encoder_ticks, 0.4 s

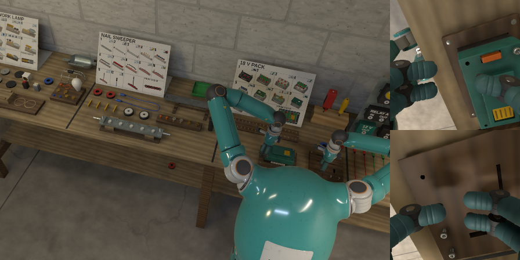R joints 99 74 -78 133 -88 80 -85, 363 -182 46, 1 1 -100, 97 -24 1, 16, tips 0 -17 129, 12 16 131, -12 16 130. L joints 131 63 -99 132 -72 69 68, 337 106 108, 0 0 -100, 93 -37 0, 33, tips 0 26 129, 12 -24 131, -12 -24 131. Torso joints 438. Base. Camera -786 299 1485, 64 10 -76, 22 -97 6
3172,2893,1165,3562,1045,2962,1076,16,0,-17,129,12,16,131,-12,16,130,3544,2767,926,3555,1226,2833,2826,33,0,26,129,12,-24,131,-12,-24,131,438,0,0,2048

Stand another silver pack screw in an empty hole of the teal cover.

3153,3039,1138,3644,1043,2921,1206,16,0,-18,129,12,16,131,-12,15,130,3550,2766,917,3554,1228,2828,2824,34,0,26,129,12,-24,131,-12,-24,131,438,0,0,2048
